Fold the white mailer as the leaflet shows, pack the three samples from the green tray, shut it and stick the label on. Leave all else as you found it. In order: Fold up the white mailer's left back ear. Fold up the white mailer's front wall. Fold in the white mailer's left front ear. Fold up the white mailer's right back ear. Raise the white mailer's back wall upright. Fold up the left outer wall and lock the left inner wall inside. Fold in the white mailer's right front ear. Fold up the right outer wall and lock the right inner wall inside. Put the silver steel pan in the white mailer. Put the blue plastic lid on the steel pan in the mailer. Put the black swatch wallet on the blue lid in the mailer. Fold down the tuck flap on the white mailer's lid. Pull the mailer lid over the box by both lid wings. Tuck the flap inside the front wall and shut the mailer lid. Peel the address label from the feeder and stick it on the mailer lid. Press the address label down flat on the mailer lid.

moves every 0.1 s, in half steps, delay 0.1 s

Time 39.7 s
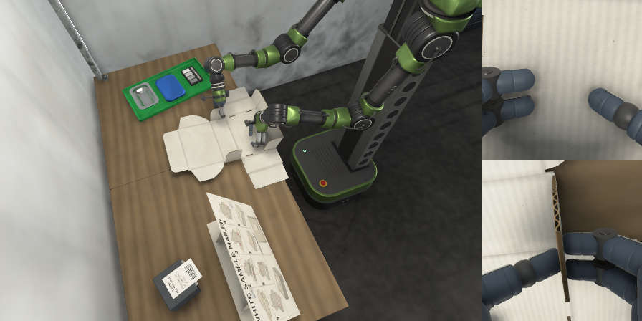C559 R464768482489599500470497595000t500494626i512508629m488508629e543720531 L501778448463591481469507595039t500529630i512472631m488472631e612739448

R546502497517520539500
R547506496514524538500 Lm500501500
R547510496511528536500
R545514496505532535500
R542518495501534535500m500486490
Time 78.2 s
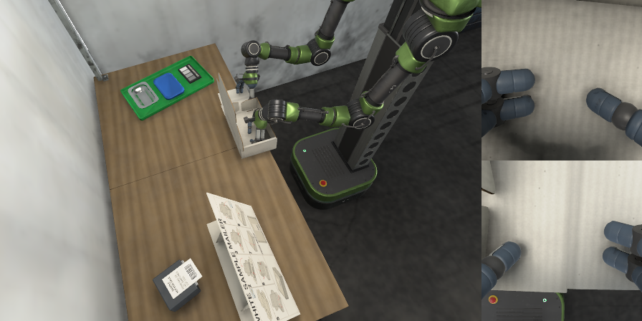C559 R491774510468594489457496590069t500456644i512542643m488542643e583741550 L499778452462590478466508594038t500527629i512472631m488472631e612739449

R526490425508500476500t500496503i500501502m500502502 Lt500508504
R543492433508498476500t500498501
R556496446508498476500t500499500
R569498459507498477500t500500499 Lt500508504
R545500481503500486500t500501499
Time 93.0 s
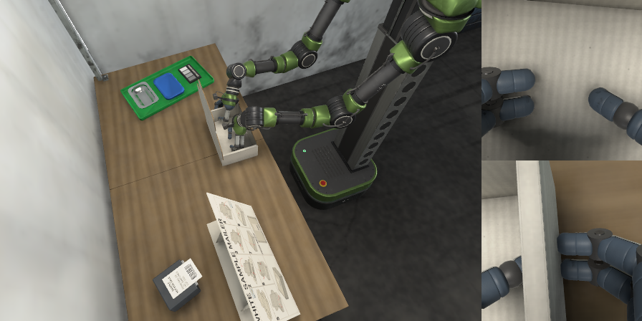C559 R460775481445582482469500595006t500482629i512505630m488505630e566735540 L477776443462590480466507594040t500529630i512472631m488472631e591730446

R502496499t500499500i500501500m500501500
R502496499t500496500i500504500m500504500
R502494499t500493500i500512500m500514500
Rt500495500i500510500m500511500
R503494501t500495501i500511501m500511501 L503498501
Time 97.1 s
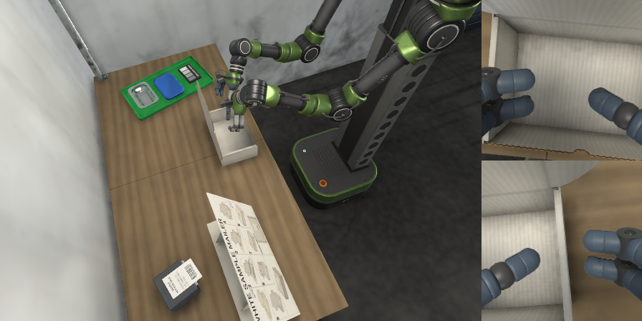C559 R466745482445582482469500595032t500475629i512524631m488524631e567727540 L478742444462590480466507594040t500529630i512472631m488472631e587719445

hold
hold
R492498514498510497500t500497500i500503500m500502500 L522496456497490502500
R481500526497520492500t500496500i500504500m500504500 L539492412492480505500
R471502537495528489500t500495500i500505500m500505500 L553490374490472506500
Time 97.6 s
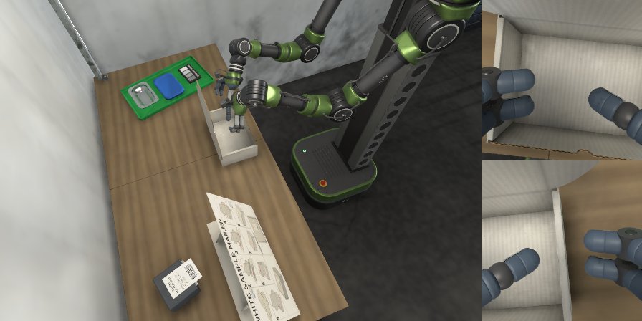C559 R466744483446582483471501596034t500474630i512525631m488525631e567727540 L479742441462590478464507593040t500529630i512472631m488472630e587719445

R466502540495532489500 L559488361487468506500
R466504543495532489500t500495500i500505500m500505500 L563488356485468507500
R466502543495534489500 L563488356485468507500
R468500544495534489500t500494504i500506504m500506504 L564488358485468507500
R468498544495534489500t500497503i500504503m500503503 L562488357485466507500
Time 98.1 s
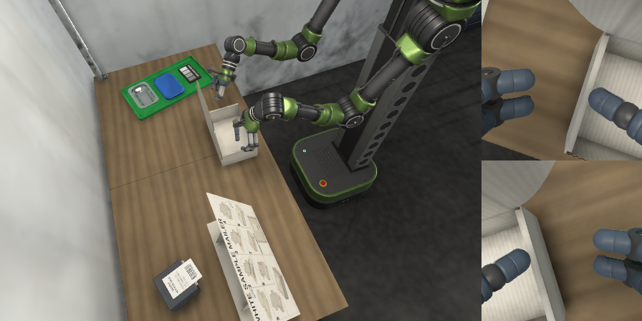C559 R459745491450586492493505600047t500467630i512531631m488532631e564725541 L491740413464585463445513583040t500529630i512472631m488472631e597724440

R470494542495532489500t500495507i500506507m500506507 L563488356485466507500
R471494544495532489500 L563486356485466507500
R471492544495532489500t500494508i500504507m500505507 L563488356485468507500
R470490542495532489500t500496505i500503505 L563488359485468507500
R470492542495534489500t500495507i500505507m500504506 L562488357485468507500
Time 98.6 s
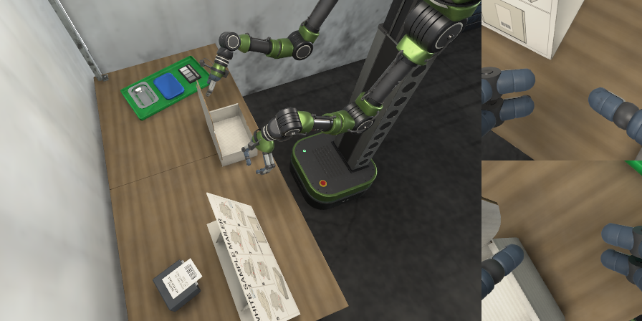C559 R453745500456590499515508598063t500459639i512539640m488540640e559723541 L503738384470580448427517567040t500529630i512472631m488472630e603726435

R467494542494534487500m500503505 L559488364487468506500
R467496542494534487500t500495504i500505504m500505504 L544490401490476504500
R466500543495532489500 L527494445
R464500544495532489500t500495501i500505501m500505501 L512496481497494502500
R464502544495532489500t500498500i500502500m500502500
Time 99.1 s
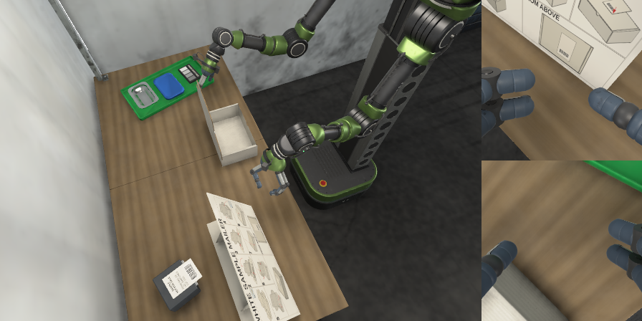C559 R446744508465593505538509592076t500453645i512546646m488546646e553720542 L512736363477575438417518553040t500529630i512472631m488472630e606727430

R464502544495532489500t500494500i500505500m500506500 L503498501
R464504544495532489500t500496500m500504500
R463502542495532489500t500493500i500507500m500507500
R463502542495534489500t500497500i500503500m500503500
R463502542495534489500t500494500i500506500m500506500
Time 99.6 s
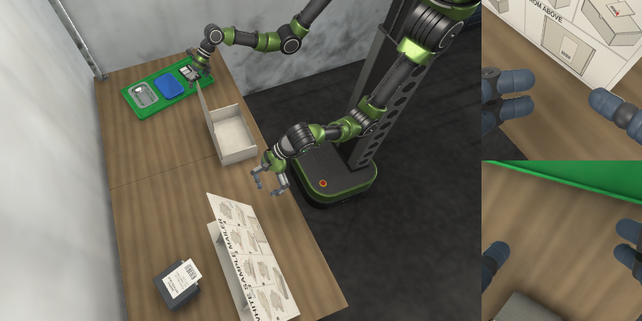C559 R438745517474596509558508581090t500446645i512553646m488553647e546716543 L512736363477575438417518552040t500529630i512472631m488472630e607727430

R464502544495534489500t500497500i500504500m500504500
R464504544495532489500t500494500i500507500m500507500
R464502544495532489500t500497500i500504500m500504500
R464502544495532489500t500494500i500506500m500506500
R464502544494532487500
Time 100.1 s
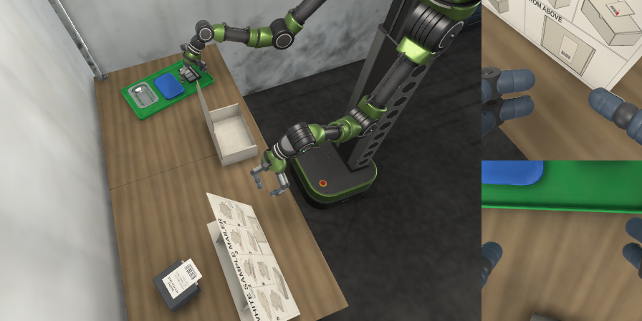C559 R431747525485598510575505565103t500440646i512560647m488560647e538709544 L512736363477575438417518552040t500529630i512472631m488472630e607727430

R466504543494532487500t500493500i500506500m500506500
R466502540495530489500
R477500531497522492500t500497500
R487498517
R497498507500506500500
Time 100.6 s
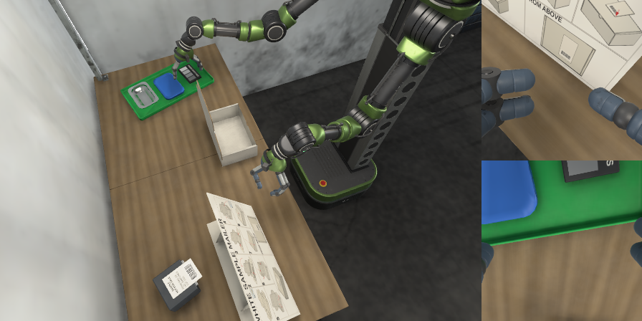C559 R424747533495599509587500550117t500432645i512566647m488566647e529701546 L512736363477575438417518552040t500529630i512472631m488472630e607727430

hold
hold
hold
hold
B505496501
B513488504
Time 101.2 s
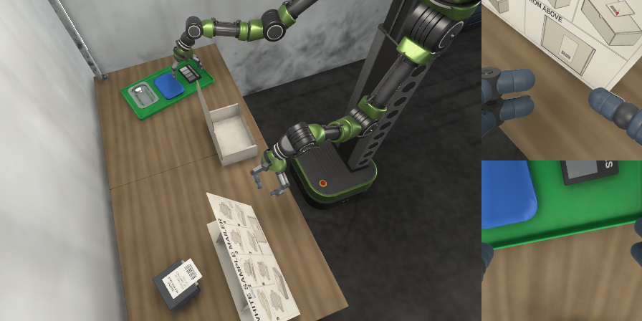C559 R424747533494599509588500548117t500432645i512566647m488566647e528700546 L512736363477575438417518552040t500529630i512472631m488472630e607727430

B523480507
B531473510
R493508507 B538467511
B543462513
B547459515
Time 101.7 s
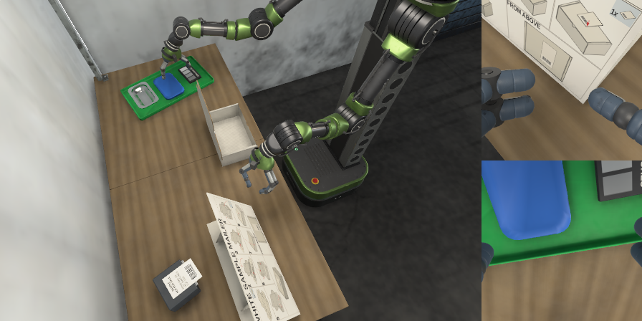C559 R407747533494599509586500550117t500432645i512566647m488566647e511699549 L500736366479575437415518550040t500529630i512472631m488472631e592727436

B549458516
B548458515
B546460514
B542463513
B536468511
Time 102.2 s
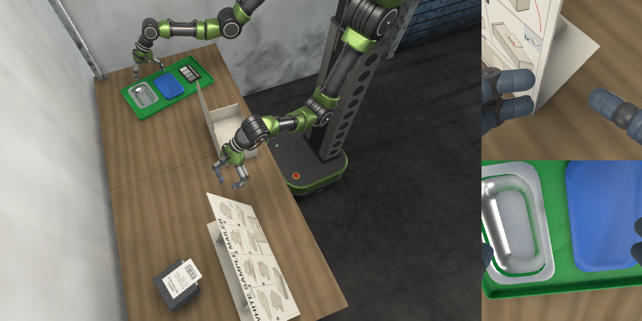C559 R374748533494599509583500555117t500432645i512566647m488566647e477700554 L476736371482575436413518545040t500529630i512472631m488472630e565727446

B529475509
B521482506
B511490504
hold
hold
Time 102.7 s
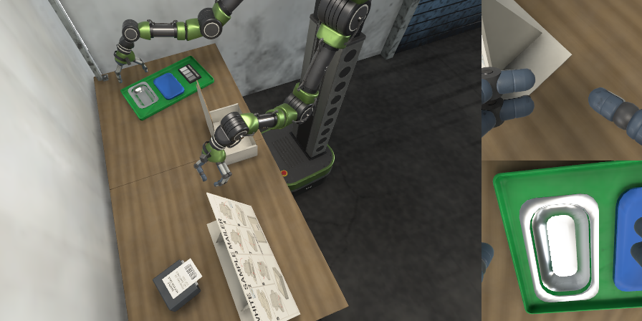C559 R355748532494599509582500558117t500432645i512566647m488566647e459700556 L462736373485575435411518542040t500529630i512472631m488472631e550727450

hold
hold
hold
L496500500
hold
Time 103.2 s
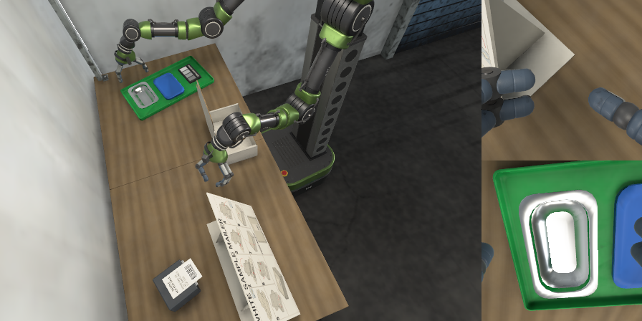C559 R356747531493599509582500558117t500432645i512566647m488566647e459700556 L464736372484575435411518542040t500529630i512472631m488472630e550727450

hold
hold
hold
hold
hold
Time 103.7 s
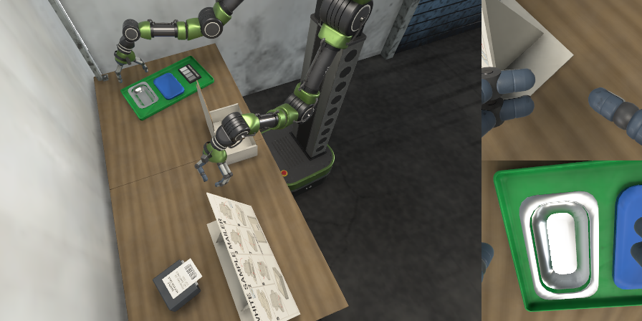C559 R356747531493599509582500558117t500432645i512566647m488566647e459700556 L463736372484575435411518542040t500529630i512472631m488472631e550727450

R520532471490500492500t500499500i500501500m500501500
R539564445482500486500
R546586434478500483500i500501500m500501500
R541584441480500487500
R528572461
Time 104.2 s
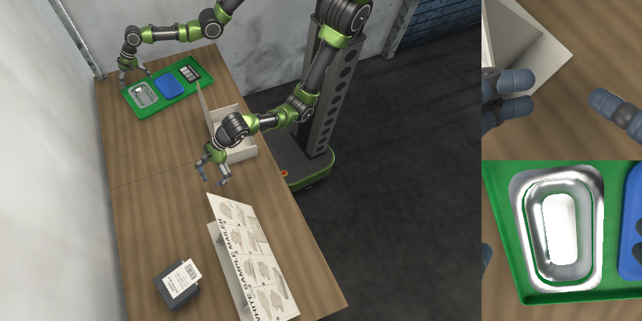C559 R360755525499600502582500558119t500431645i512567647m488567647e460701555 L463736372484575435411518542040t500529630i512472631m488472630e550727450

R516562480492500495500
R507554493
R503548498t500501500
R503534501t500505501i500496501m500496501
Rt500503500i500497500m500497500
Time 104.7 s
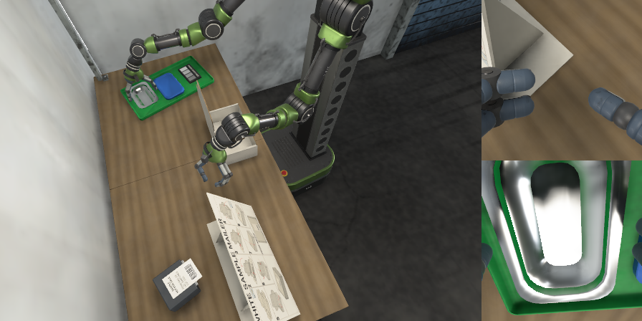C559 R363768520503600496582500558119t500432645i512568647m488568647e459700554 L463736372484575435411518542040t500529630i512472631m488472630e550727450

Rt500506501i500495501m500495501
R503500501t500502500i500498500m500498500
Rt500502500i500498500m500498500
Rt500508501i500494501m500494501
Rt500515502i500488502m500489502
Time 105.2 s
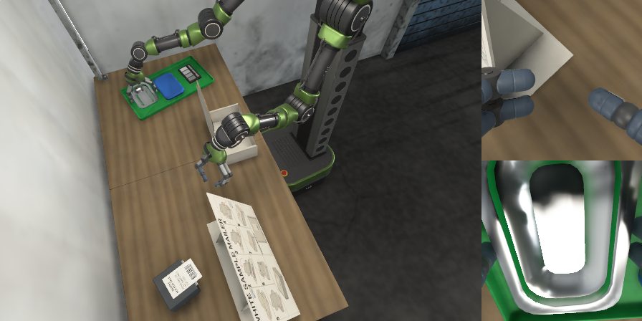C559 R363771520503600496582500558108t500437646i512562647m488563647e459699554 L463736372484575435411518542040t500529630i512472631m488472630e550727450

Rm500489501
R503498501t500515501i500488501m500487501
Rt500515501
Rt500516501i500487501m500487501
R500496500
hold
R503494501
R503480501
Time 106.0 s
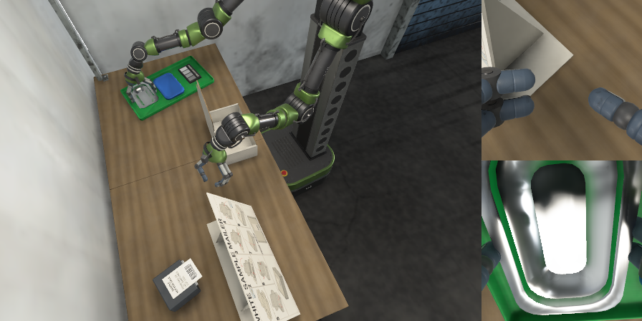C559 R363771520503600496582500558102t500441646i512560647m488560647e458699554 L463736372484575435411518542040t500529630i512472631m488472630e550727450

R504460502
R506438501
R513420501
R528406504499498503500
R548402505499492506500
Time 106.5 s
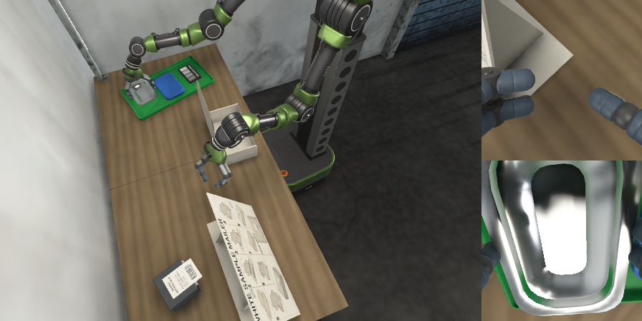C559 R364764520503600496582500558102t500441646i512560647m488560647e460701554 L463736372484575435411518542040t500529630i512472631m488472630e550727450

R568412507498478515500
R581424508498458527500
R585444511499434543500
R582460510500414557500
R577472510507402564500
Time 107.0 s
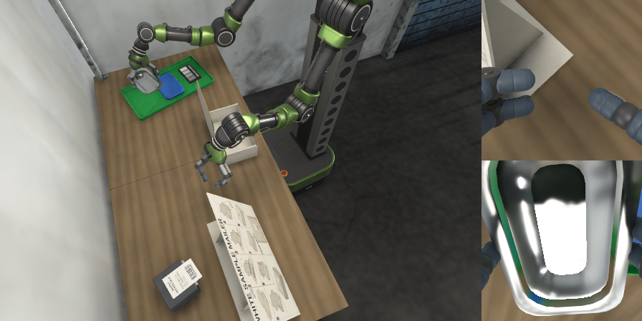C559 R375747521491599494569511572102t500441646i512560647m488560647e474714558 L463736372484575435411518542040t500529630i512472631m488472630e550727450

R575478510514396567500
R574480508524394568500
R573482506533394567500
R574484505543396565500
R574486505551400562500
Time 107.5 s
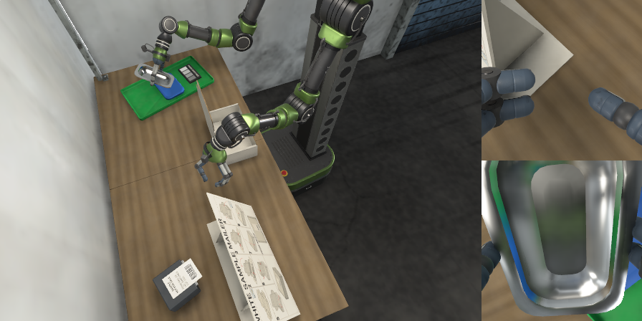C559 R389743523455588485499516599102t500441646i512560647m488560647e493726565 L463736372484575435411518542040t500529630i512472631m488472630e550727450

R575488507557404561500
R575488507563406559500
R575490507571408557500
R575492507577412555500
R575492507582414552500
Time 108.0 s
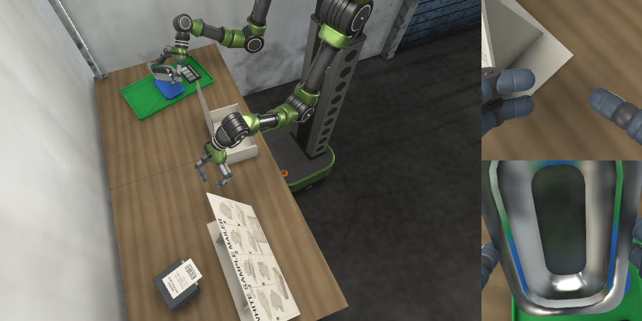C559 R403740524432571479441466574102t500441646i512560647m488560647e507731567 L463736372484575435411518542040t500529630i512472631m488472630e549727450

R575494507585416548500
R575494507587418545500
R575496507590420542500
R576496509593420539500
R575498510595420535500
